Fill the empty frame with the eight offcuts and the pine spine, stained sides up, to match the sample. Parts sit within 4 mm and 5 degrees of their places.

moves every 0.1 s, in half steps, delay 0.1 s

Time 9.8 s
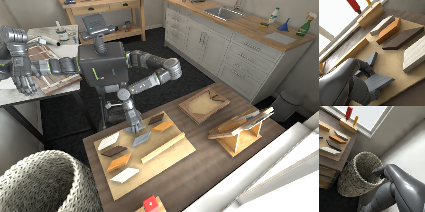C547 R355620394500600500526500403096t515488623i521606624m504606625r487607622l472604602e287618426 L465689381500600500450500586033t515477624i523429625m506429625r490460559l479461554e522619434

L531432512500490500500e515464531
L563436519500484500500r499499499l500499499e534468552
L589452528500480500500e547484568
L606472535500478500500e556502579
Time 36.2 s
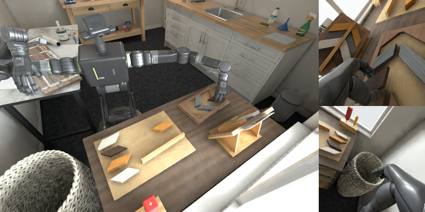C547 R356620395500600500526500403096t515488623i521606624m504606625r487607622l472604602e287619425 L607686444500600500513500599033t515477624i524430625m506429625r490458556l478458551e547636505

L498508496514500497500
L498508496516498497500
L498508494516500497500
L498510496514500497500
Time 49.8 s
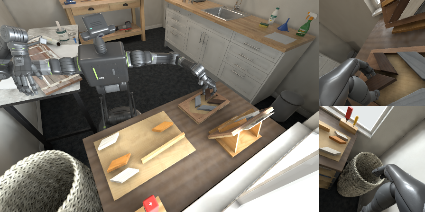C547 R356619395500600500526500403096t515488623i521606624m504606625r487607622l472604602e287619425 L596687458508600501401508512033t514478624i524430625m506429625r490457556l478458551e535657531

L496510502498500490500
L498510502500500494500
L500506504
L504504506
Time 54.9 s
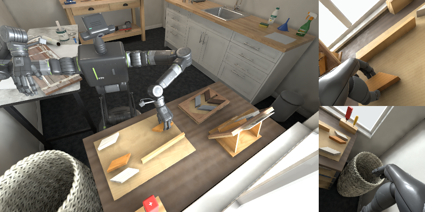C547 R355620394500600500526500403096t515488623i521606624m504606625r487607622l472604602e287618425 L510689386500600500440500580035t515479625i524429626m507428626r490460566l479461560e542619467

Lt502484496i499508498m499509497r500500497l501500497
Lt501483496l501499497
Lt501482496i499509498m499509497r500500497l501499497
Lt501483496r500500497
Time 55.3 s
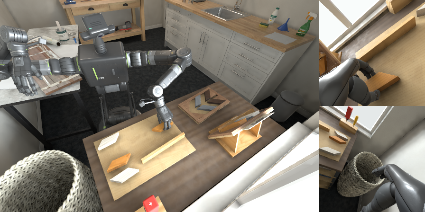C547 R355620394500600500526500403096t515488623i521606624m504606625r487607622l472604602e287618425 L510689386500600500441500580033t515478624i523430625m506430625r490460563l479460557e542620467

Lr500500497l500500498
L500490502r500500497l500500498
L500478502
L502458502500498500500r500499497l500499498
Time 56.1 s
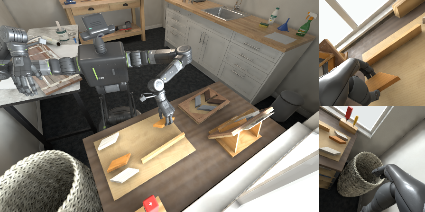C547 R355620394500600500526500403096t515488623i521606624m504606625r487607622l472604602e287618425 L513677388500600500436500577033t515478624i524430625m506430625r490459557l478459552e543617471

L573476568500470500500e516520575
L580492576500468500500r500498499e516536581
L582498576500468500500
L579498574500468498500
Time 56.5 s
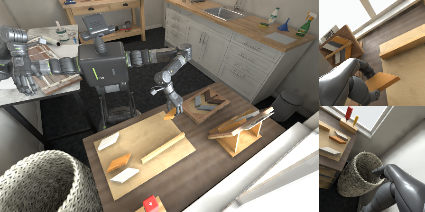C547 R356620394500600500526500403096t515488623i521606624m504606625r487607622l472604602e287619425 L527673402500600499421500562033t515478624i524430625m506430625r490457556l478458551e546621486

L580500576502468498500
L580498576502468498500
L580498576502468500500
L579498572500470500500
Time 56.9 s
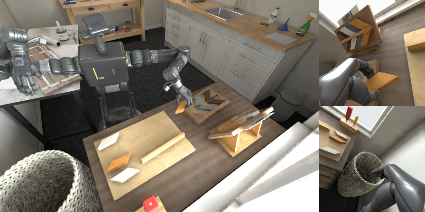C547 R356620394500600500526500403096t515488623i521606624m504606625r487607622l472604602e287619425 L544673417500600499410500543033t515478624i524430625m506430625r490457556l478458550e547631501

L577500572500470500500
L571504567500470498500
L561512559502474498500
L548522544502480500500
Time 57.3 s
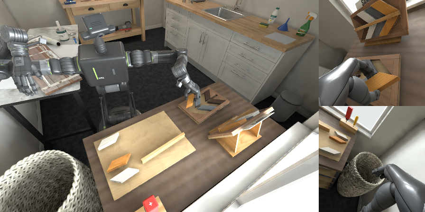C547 R356620395500600500526500403096t515488623i521606624m504606625r487607622l472604602e287619425 L559674431500600499403500524033t515478624i524430625m506430625r490457556l478458550e545641513

L533532530500484500500
L515534515500490498500t500483496m500509498
L506530506
L500518500500498500500
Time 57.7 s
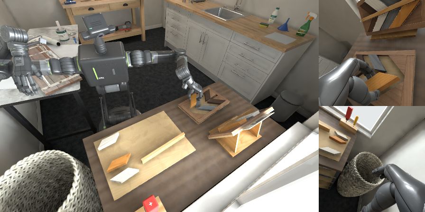C547 R356620395500600500526500403096t515488623i521606624m504606625r487607622l472604602e287619425 L565680436500600500401500514033t514478624i524430625m506430625r490457556l478458550e543644518

L498508500
hold
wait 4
L498498498
hold
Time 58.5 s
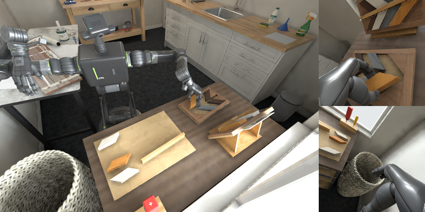C547 R356620395500600500526500403096t515488623i521606624m504606625r487607622l472604602e287618425 L564682436500600500401500514033t514478624i524430625m506430626r490457556l478458550e543644518

hold
hold
L498500500502500498500
L498504498502498496500
L500508496504498496500
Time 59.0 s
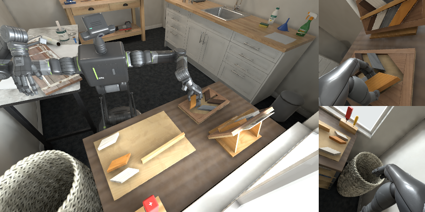C547 R356620395500600500526500403096t515488623i521606624m504606625r487607622l472604602e287618425 L564683436501600500401501514033t514478624i524430625m506430626r490457556l478458550e543644518

L500510498
L500510500
L500510500500498500500
L500510500
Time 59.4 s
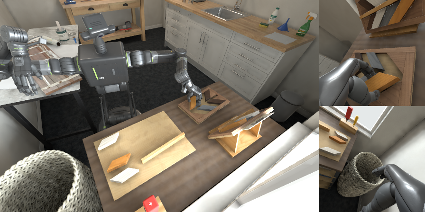C547 R356620395500600500526500403096t515488623i521606624m504606625r487607622l472604602e287619425 L565685436502600502401502513033t514478624i524430625m506430626r490457556l478458550e543643517

L498510500t502483496
L496510502500500496500
L496510502498500492500
L496508502498500490500
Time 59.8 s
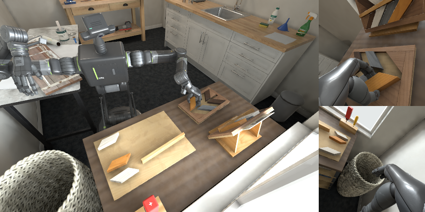C547 R356620395500600500526500403096t515488623i521606624m504606625r487607622l472604602e287618425 L564687436504600502401503512033t514478624i524430625m506430626r490457556l478458550e543643517

L494502502498500492500
L494500502
L496500502500500498500
hold
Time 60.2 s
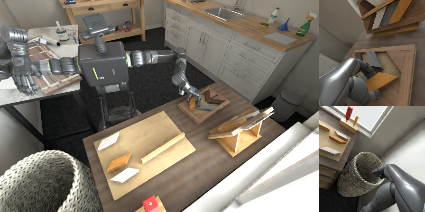C547 R356620395500600500526500403096t515488623i521606624m504606625r487607622l472604602e287618425 L564688436509600501401508512033t514478624i524430625m506430626r490457556l478458550e543643518

hold
Lt501488498i499506499m500507498
L498500502t500497500i500502500m500502500
L498500504t500501500i500499500m500499500
L498496504t500501500i500499500m500499500
L498480502t500502500i500498500m500498500
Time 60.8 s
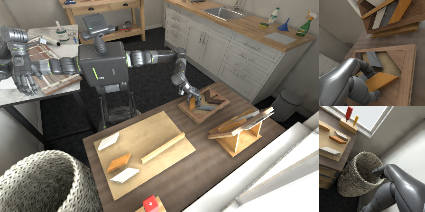C547 R356620395500600500526500403096t515488623i521606624m504606625r487607622l472604602e287618425 L564688436509600501401509512036t514479624i524428626m507428626r490457556l478458550e543643518

L494462498500502500500t500503500i500498500m500498500
L479444481500508500500t500506500i500494500m500493500r500501502l500501501
L460442462500512500500i500494500r500502504l500501503
L439458439502518500500t501503500m500496499r500503505l501502506
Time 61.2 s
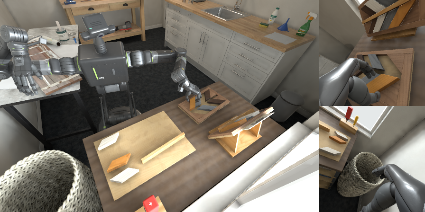C547 R356619395500600500526500403096t515488623i521606624m504606625r487607622l472604602e287619425 L561681434508600501402508515045t514484624i524424626m507423626r490457557l478459551e543643517

L424480424502520502500t501501500r500501506l500501504
L416492416502522502500
L414496418502520502500r500499503l500500502
L412498418500522502500r500500502
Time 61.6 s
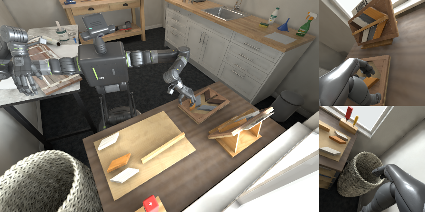C547 R356620395500600500526500403096t515488623i521606624m504606625r487607622l472604602e287618425 L546677419508600501404507529049t515485624i524421626m507421625r490459563l478460556e547634503

L412498418500522502500r500500502e493450400
L414498418500522502500l500500502e487452397
L414496416500520502500r500501501e479452395
L414500418502520502500r500501501
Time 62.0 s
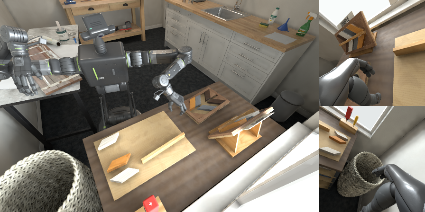C547 R356620394500600500526500403096t515488623i521606624m504606625r487607622l472604602e287619425 L529677403507600501410506542049t515485624i524421626m507421625r490459565l478460558e546624482

L414498418500522502500l501501501
L414498418500522502500
L416496420500522504500e458478410
L414496420500522504500e452482414
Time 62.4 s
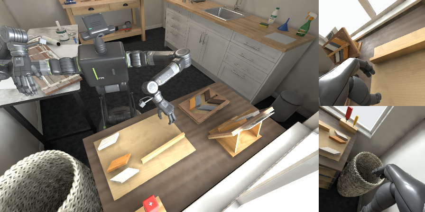C547 R356620394500600500526500403096t515488623i521606624m504606625r487607622l472604602e287618425 L512677386506600501417505555049t515485624i524421626m507421625r490460566l479461560e540618462

L416498420500522502500e448484417
L416498420500522502500
L416496420498520502500
L416496420498520504500
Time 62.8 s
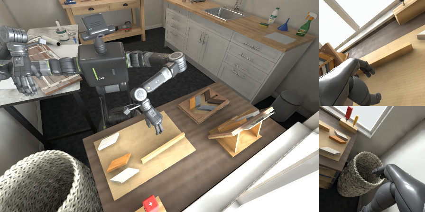C547 R355620394500600500526500403096t515488623i521606624m504606625r487607622l472604602e287619425 L494677369504600501426503567049t515485624i524421626m507421625r490460566l479461560e529615444

L416498420500522504500e435500433
L416498420500522502500
L414498420498522502500
L414498418498522502500
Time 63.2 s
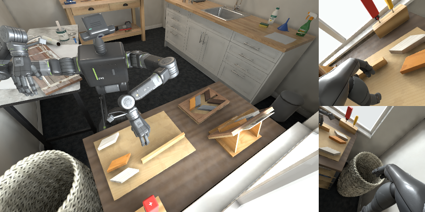C547 R355620394500600500526500403096t515488623i521606624m504606625r487607622l472604602e287619425 L477677353503600501436501577049t515485624i524421626m507421625r490460566l479461560e516615430

L418498418498520504500e421514446
L423500426498520502500
L431504433498518502500
L444514447498516502500
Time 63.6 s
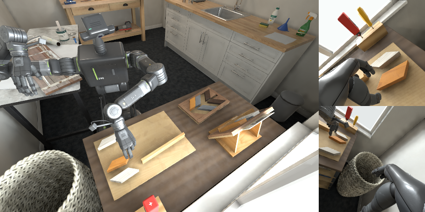C547 R355620394500600500526500403096t515488623i521606624m504606625r487607622l472604602e287618425 L459678335501600501449500586049t515485624i524421626m507421625r490460566l479461560e497619417

L462524460498512502500
L483528479
L496526494
L502514502
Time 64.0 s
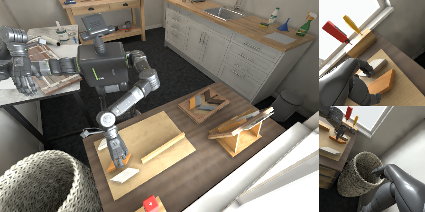C547 R355620394500600500526500403096t515488623i521606624m504606625r487607622l472604602e287618425 L453682329500600500454500589049t515485624i524421626m507421625r490460566l479461560e491623414

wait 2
L502498502
hold
L504498502
L504498504
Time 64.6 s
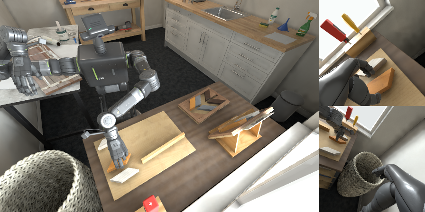C547 R355620394500600500526500403096t515488623i521606624m504606625r487607622l472604602e287618425 L453684329500600500454500589049t515485624i524421626m507421625r490460566l479461560e491625414

hold
hold
hold
L502510502
L502520502502500502500
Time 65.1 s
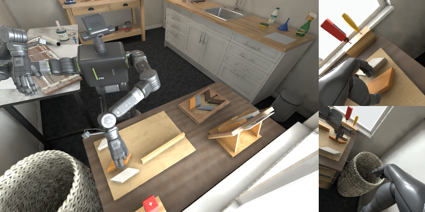C547 R355620394500600500526500403096t515488623i521606624m504606625r487607622l472604602e287618425 L453684330500600500454500589049t515485624i524421626m507421625r490460566l479461560e491625414

L502524502
L500516502e494504498
L500508502
hold
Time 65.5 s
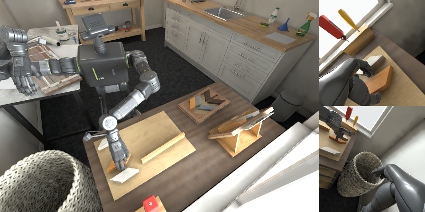C547 R355620394500600500526500403096t515488623i521606624m504606625r487607622l472604602e287618425 L453688330500600501454499589049t515485624i524421626m507421625r490460566l479461560e491627414

hold
hold
L502498502498502500500t500497500i500503500m500503500
Lt500491500i500509500m500508500
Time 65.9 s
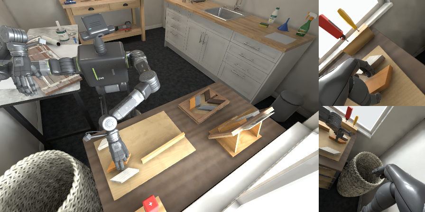C547 R355620394500600500526500403096t515488623i521606624m504606625r487607622l472604602e287618425 L453689329500600501454499589049t515485624i524421626m507421625r490460566l479461560e491626414

Lt500499500i500502500m500502500
L502498502t500494499i499503499m500502499r500500499l500500499
Lt500499500i500504500m500502500r500499500l501500500
Lt500496500m500504500r500499500l501500500
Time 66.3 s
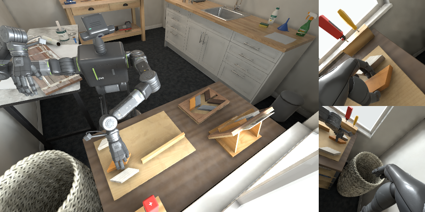C547 R355620394500600500526500403096t515488623i521606624m504606625r487607622l472604602e287618425 L453689329500600500455500589037t515479624i523427625m507426625r490460566l479461559e491626414

Lt500500501i500499500m500504500
L500496504t500501500m500505500
L500482504t500494499i499505499m500502500r500500499
L502464504t501487497i499509499m499504499r500500497l500500498
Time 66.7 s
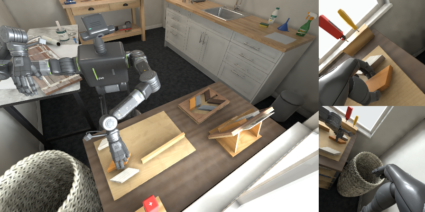C547 R355620394500600500526500403096t515488623i521606624m504606625r487607622l472604602e287618425 L453689330500600500455500589037t515480625i524427625m507429625r490459566l479461559e492626414

L510442506t501481495i499511498m499506497
L521430515500504500500t502482496r500500497l500500497
L546434534500508500500i499510498m500508498r500500497
L572452554500512500500l501500498e584466546
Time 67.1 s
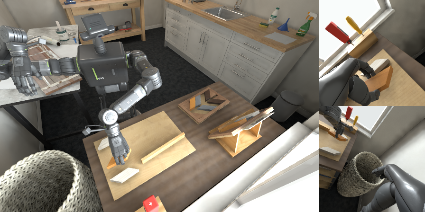C547 R355620394500600500526500403096t515488623i521606624m504606625r487607622l472604602e287618425 L456677331500600500456500590033t515478624i523430625m506429625r490459563l479461557e494622415

L589474566500512500500r500500497l501499498e601478561
L595488569500514500500e601488569
L597498571500514500500r500500497l500500498e599500575
L597498571500514500500l500500498e592500583
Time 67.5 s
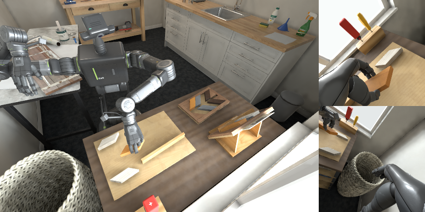C547 R355620394500600500526500403096t515488623i521606624m504606625r487607622l472604602e287618425 L473673344500600499464501593033t515478624i523430626m506430625r491459560l479460554e513617427

L597500573502512500500
L597496571502512500500t501483496r499499498l500499498
L595498571502514500500
L597498571500514500500e563516599
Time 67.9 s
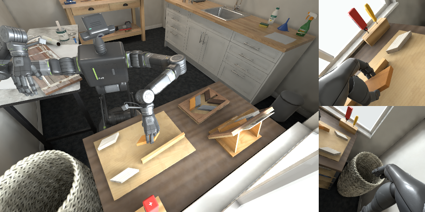C547 R355620394500600500526500403096t515488623i521606624m504606625r487607622l472604602e287619426 L495673359500600500474500597033t515478624i523430626m506430625r490459557l479459552e534619449

L595498571500514500500r500498499l500499499e555516603
L595498571500512500500e545518600
L595498571502512500500
L595498571502512500500
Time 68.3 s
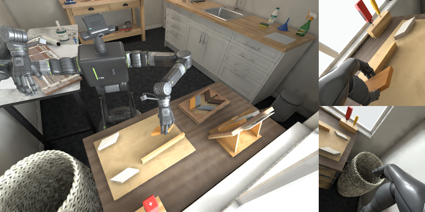C547 R356620394500600500526500403096t515488623i521606624m504606625r487607622l472604602e287619425 L511673371500600499482501598033t515478624i523430626m506430625r490457556l478458551e542622464

L595498569500514500500
L595498569500514500500
L595498571500514500500
L597496571500512500500
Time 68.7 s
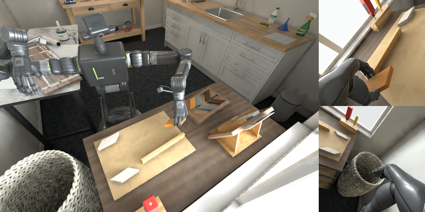C547 R356620394500600500526500403096t515488623i521606624m504606625r487607622l472604602e287619425 L530673385500600499491501600033t515478624i523430626m506430625r490457556l478458551e547628484

L595498571502512500500
L593498569502514500500
L593498571502514500500
L595498569500514500500
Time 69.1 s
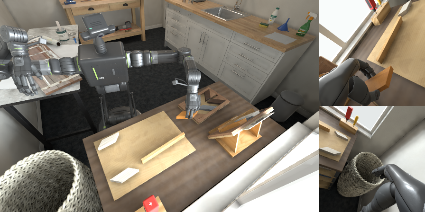C547 R356620394500600500526500403096t515488623i521606624m504606625r487607622l472604602e287619425 L549673399499600500500500600033t515478624i523430626m506430625r490457556l478458551e547633499

L593498569500514498500
L591500566500514498500
L581506562500512500500
L570514551500510500500
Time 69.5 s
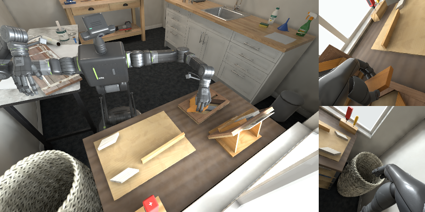C547 R356620395500600500526500403096t515488623i521606624m504606625r487607622l472604602e287619425 L568674413500600500509500600033t515478624i523430626m506430625r490457556l478458551e546636507

L550526536500508498500
L529534523
L512534511502502500500
L502524504
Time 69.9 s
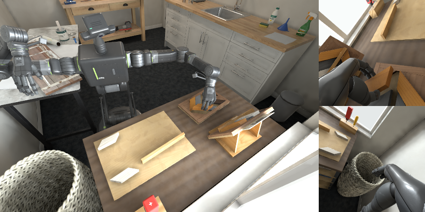C547 R356620395500600500526500403096t515488623i521606624m504606625r487607622l472604602e287619425 L577679419500600500514500599033t515478624i523430626m506430625r490457556l478458551e546637510

L498514500
hold
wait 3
L498496498
L496494498
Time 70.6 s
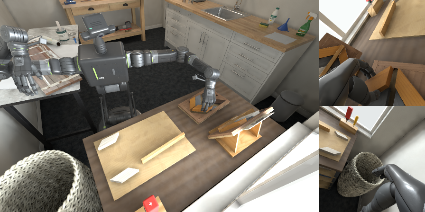C547 R356620395500600500526500403096t515488623i521606624m504606625r487607622l472604602e287618425 L578682420500600500514500599033t515478624i523430626m506430625r490457556l478458551e546637510

L494494498
hold
L498498500
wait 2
L498500500498500502500
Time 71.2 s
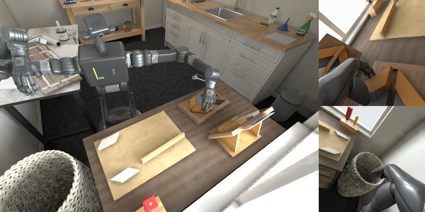C547 R356620395500600500526500403096t515488623i521606624m504606625r487607622l472604602e287618425 L577682419500600500514500599033t515478624i523430626m506430625r490457556l478458551e546637509

L500504500496500508500
L502508500493498512500
L502508500496498510500
L500510500
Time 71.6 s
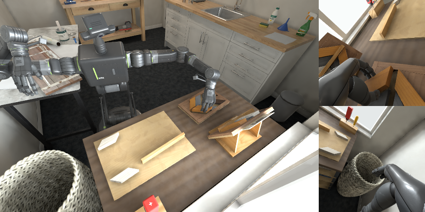C547 R356620395500600500526500403096t515488623i521606624m504606625r487607622l472604602e287619425 L577684419494600497513504599033t515478624i523430626m506430625r490457556l478458551e546637509

L498510500
L498510500
L498508500
L498510500502500500500
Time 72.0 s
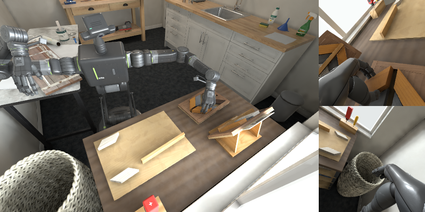C547 R356620395500600500526500403096t515488623i521606624m504606625r487607622l472604602e287619425 L577686419493600497513504599033t515478624i523430626m506430625r490457556l478458551e546637509

L498510498506500500500
L498508496508500498500
L498502494506500498500
L498500494504500498500
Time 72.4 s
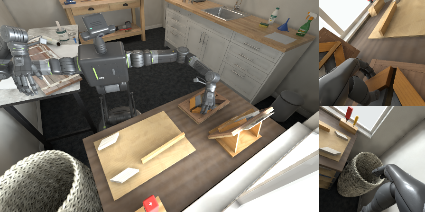C547 R356619395500600500526500403096t515488623i521606624m504606625r487607622l472604602e287618425 L577688419493600500513501599033t515478624i523430626m506430625r490457556l478458551e546637507

hold
hold
hold
L500500500t501490499i500505499m500504499
L502500500t500499500i500501500m500501500
